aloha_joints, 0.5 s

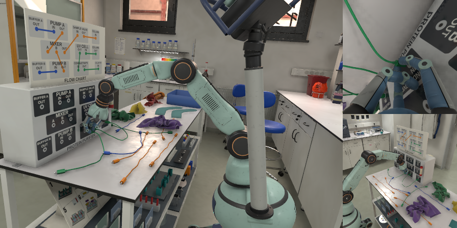R joints -5 28 74 -5 44 7, 660 47 68, 39 -1 -92, 92 0 39, 18, tips 0 29 103, 11 -1 142, -12 0 142. Torso joints 145. Base. Camera 10 928 455, 27 -93 -25, -95 -29 8
[-0.087, 0.484, 1.283, -0.081, 0.772, 0.130, 0.13, 0.000, 0.029, 0.103, 0.011, -0.001, 0.142, -0.012, 0.000, 0.142, 0.145, 0.000, 0.000, 0.000]

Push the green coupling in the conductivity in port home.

[-0.084, 0.531, 1.198, -0.071, 0.805, 0.129, 0.10, 0.000, 0.028, 0.102, -0.009, -0.004, 0.131, 0.008, -0.003, 0.131, 0.145, 0.000, 0.000, 0.000]
